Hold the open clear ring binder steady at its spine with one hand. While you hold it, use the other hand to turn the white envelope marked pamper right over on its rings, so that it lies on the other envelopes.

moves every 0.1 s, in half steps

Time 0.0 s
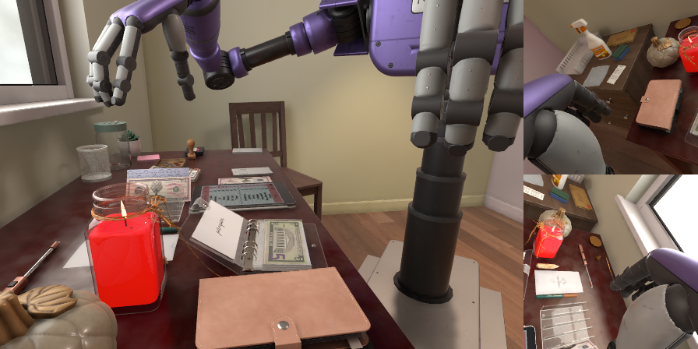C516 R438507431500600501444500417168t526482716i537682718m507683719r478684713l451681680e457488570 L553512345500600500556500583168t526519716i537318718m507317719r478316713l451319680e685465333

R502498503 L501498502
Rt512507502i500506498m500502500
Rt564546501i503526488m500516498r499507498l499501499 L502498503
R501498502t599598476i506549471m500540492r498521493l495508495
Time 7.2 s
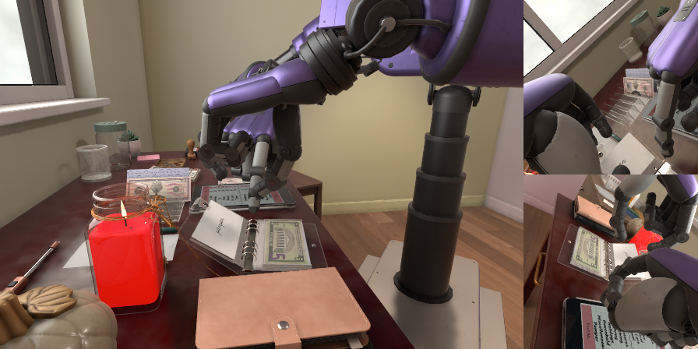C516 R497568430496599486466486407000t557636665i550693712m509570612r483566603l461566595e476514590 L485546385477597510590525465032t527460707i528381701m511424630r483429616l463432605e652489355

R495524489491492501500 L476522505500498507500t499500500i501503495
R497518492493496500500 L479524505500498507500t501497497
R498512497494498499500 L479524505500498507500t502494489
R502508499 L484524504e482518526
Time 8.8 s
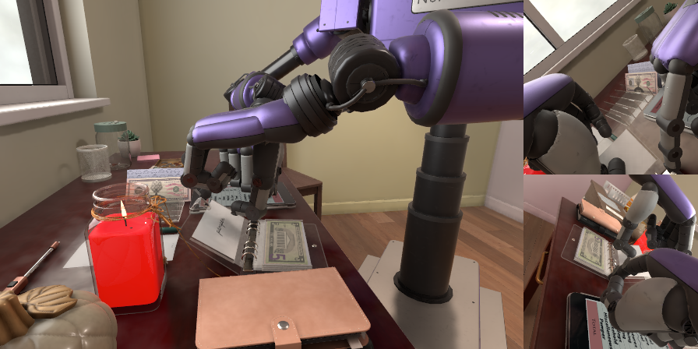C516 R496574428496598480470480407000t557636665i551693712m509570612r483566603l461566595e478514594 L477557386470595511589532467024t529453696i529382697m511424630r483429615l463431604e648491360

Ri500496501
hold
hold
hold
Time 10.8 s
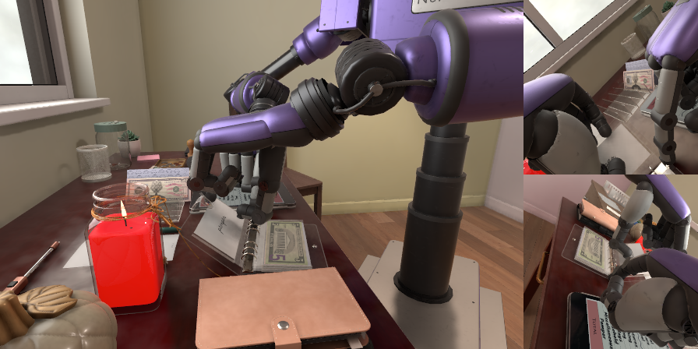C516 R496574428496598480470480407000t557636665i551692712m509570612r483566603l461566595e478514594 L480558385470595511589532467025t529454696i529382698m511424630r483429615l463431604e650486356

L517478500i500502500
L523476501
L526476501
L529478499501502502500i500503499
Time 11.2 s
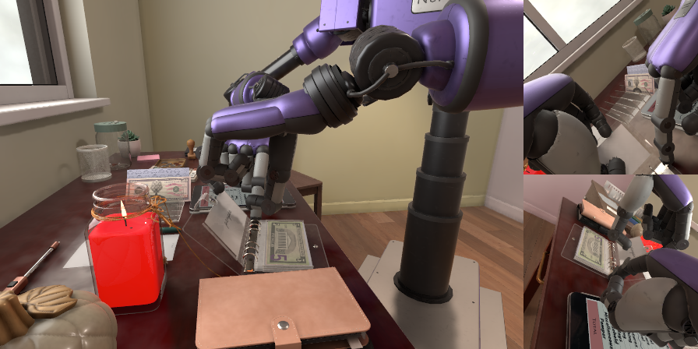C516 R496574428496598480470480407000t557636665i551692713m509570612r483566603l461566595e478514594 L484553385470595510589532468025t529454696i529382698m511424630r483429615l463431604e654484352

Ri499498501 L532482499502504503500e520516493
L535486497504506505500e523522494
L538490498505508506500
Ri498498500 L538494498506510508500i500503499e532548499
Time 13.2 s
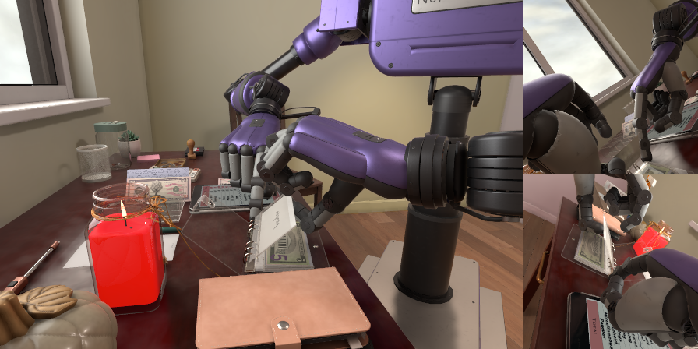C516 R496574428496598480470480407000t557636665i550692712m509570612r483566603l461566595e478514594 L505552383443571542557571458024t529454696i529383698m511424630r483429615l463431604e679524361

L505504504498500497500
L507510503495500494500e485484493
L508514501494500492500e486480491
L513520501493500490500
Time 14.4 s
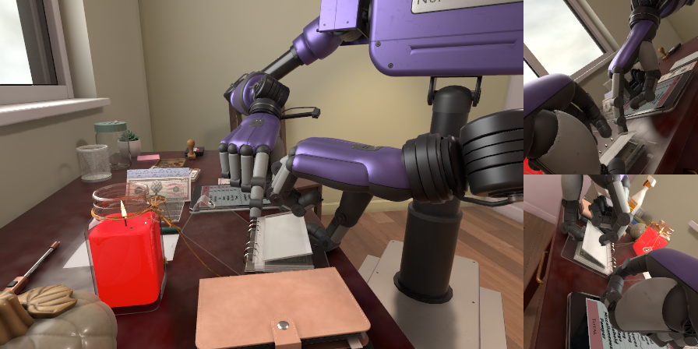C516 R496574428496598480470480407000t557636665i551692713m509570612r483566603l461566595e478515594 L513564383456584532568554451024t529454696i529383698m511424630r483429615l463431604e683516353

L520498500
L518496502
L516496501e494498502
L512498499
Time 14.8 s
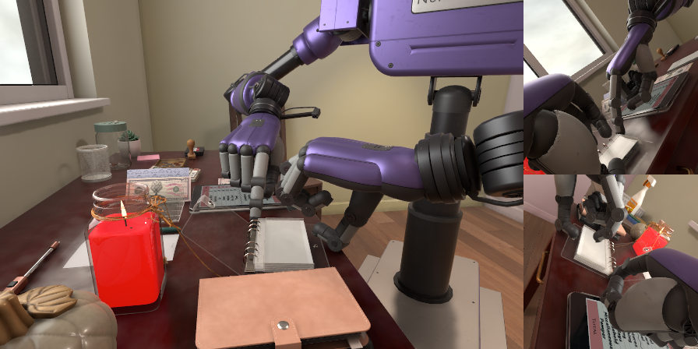C516 R496574428496598480470480407000t557636665i551692713m509570612r483566603l461566595e478514594 L516564383456584532568555451024t529454696i529383698m511424630r483429615l463431604e687516352

Ri499498500 L506498501
hold
hold
hold
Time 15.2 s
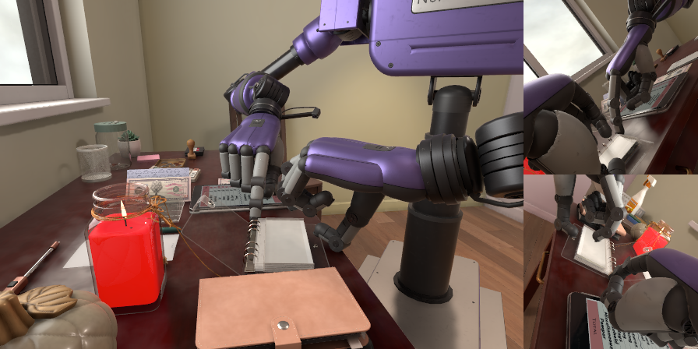C516 R496574428496598480470480407000t557636665i550693712m509570612r483566603l461566595e478514594 L517564383456584533568555451024t529454696i529383698m511424630r483429615l463431604e688516352

R501496502 L504488502
R501490502i500497501 L508476501499500498500
R500478510 L508460501496500498500
R501466519i500501500 L507450500
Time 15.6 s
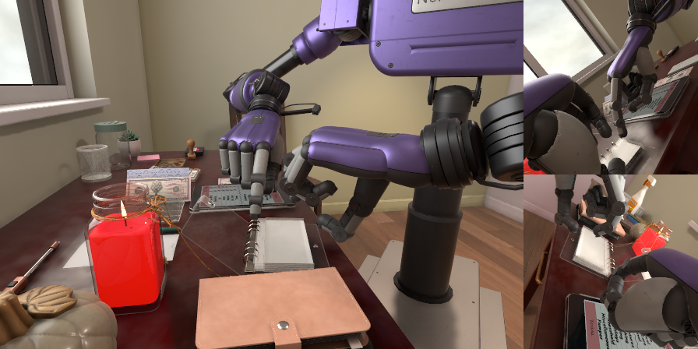C516 R496571429496598481470481407000t557636665i550690713m509570612r483566603l461566595e477513594 L518558383457584531568554450024t529454696i529383698m511424630r483429615l463431604e689513349

R502452530i500502500 L504442502498502497500
R501442539e476454508 L500442503e476466488
R500434542 L494442502498502497500
R502434543 L492444503
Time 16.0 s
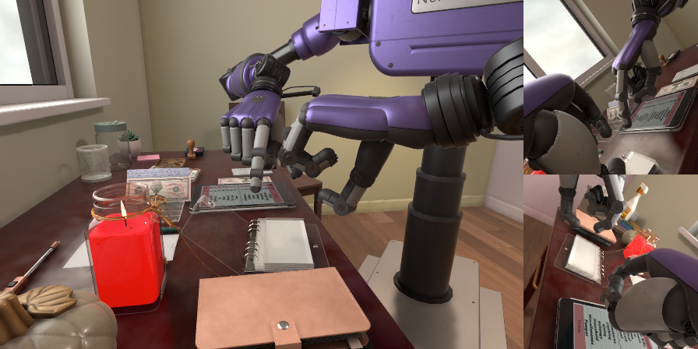C516 R497558436496598480470480407000t557636665i550692713m509570612r483566603l461566595e473501600 L517546383459586530569551449024t529454696i529383698m511424630r483429615l463431604e688505345

R502442540 L491446504499500498500
R500452534 L492454503499500498500
R498468524 L494464502
R499480516 L497478502
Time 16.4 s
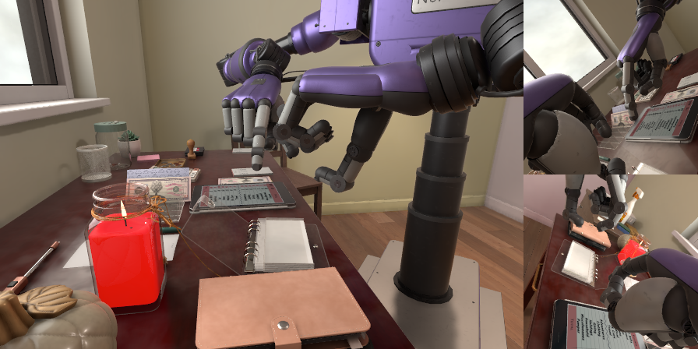C516 R497549442496598481470481407000t557636665i550692713m509570612r483566603l461566595e469487606 L515538383460587530570550448024t529454696i529383698m511424630r483429615l463431604e685499343

L500490503500500500500
R499496506
hold
L501498502
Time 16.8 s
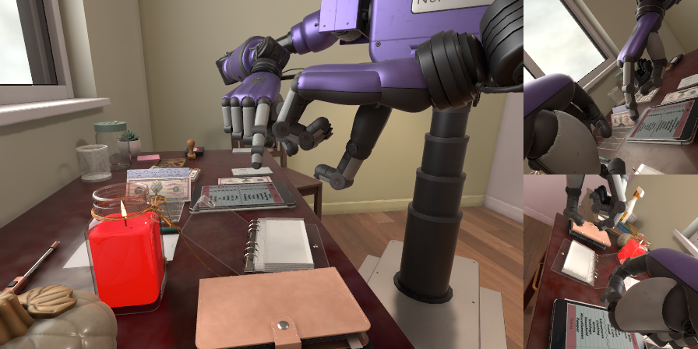C516 R497548443496598482470481407000t557636665i550692713m509570612r483566603l461566595e469485606 L515537384460587530570550448024t529454696i529383698m511424630r483429615l463431604e684498343

hold
hold
R498500504
R497500507
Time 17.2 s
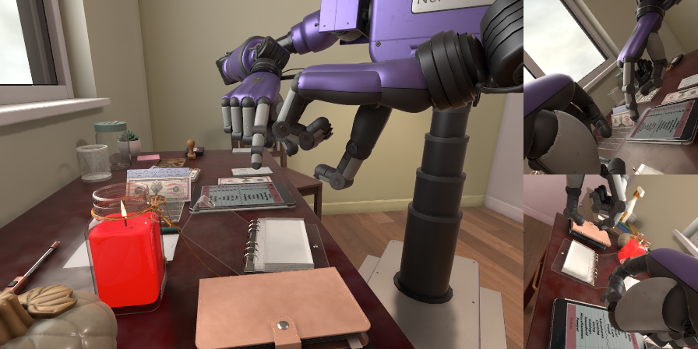C516 R497549443496598482470482406000t557636665i550692713m509570612r483566603l461566595e469485606 L515537383460587530570550448024t529454696i529383698m511424630r483429615l463431604e684498343

hold
hold
hold
hold
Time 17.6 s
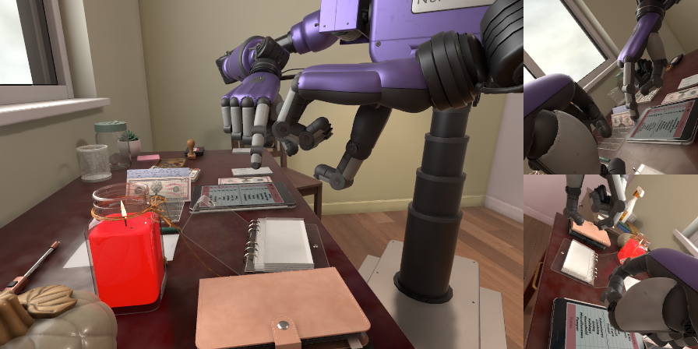C516 R497549443496598482470482407000t557636665i550692713m509570612r483566603l461566595e469484606 L515537383460587530570550448024t529454696i529383698m511424630r483429615l463431604e684498343

hold
hold
hold
hold
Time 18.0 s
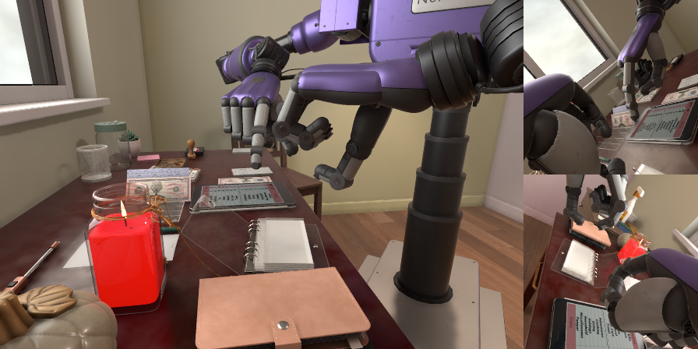C516 R497549443496598482470482406000t557636665i550692713m509570612r483566603l461566595e469485606 L515537383460587530570550448024t529454696i529383698m511424630r483429615l463431604e684498343

hold
hold
hold
hold
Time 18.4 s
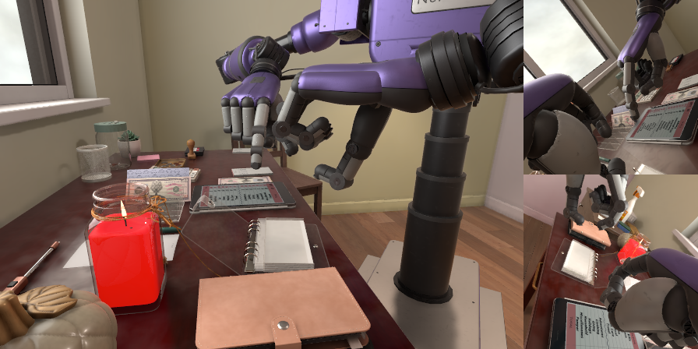C516 R497549443496598482470482406000t557636665i550692713m509570612r483566603l461566595e469485606 L515537383460587530570550448024t529454696i529383698m511424630r483429615l463431604e684498343

hold
hold
hold
hold
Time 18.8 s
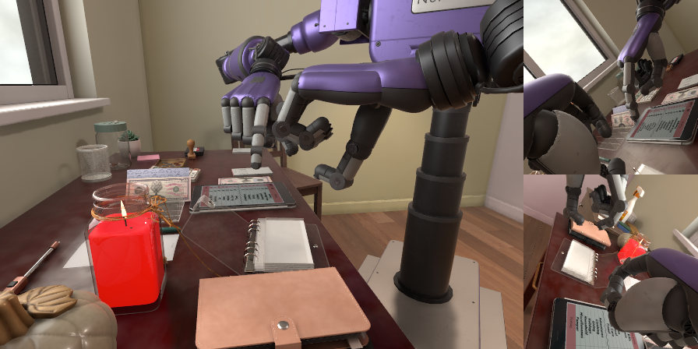C516 R497549443496598482470482406000t557636665i550692713m509570612r483566603l461566595e469485606 L515537383460587530570550448024t529454696i529383698m511424630r483429615l463431604e684498343

done
